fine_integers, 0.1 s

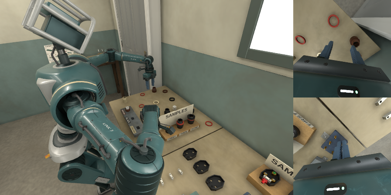R 286 -277 42, 0 0 -100, -55 -84 0, 4. L 526 234 78, -1 -1 -100, 90 43 -1, 56. Base. Camera 103 -684 598, 33 79 -53, 90 -43 -8
28558,-27738,4208,-30070,9016,-24,382,52632,23441,7812,-16744,-26551,142,5562,0,0,0

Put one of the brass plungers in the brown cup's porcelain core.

28996,-25848,7081,-29972,9322,-34,0,55744,25147,7419,-16073,-27024,-9,5562,-21,3,0
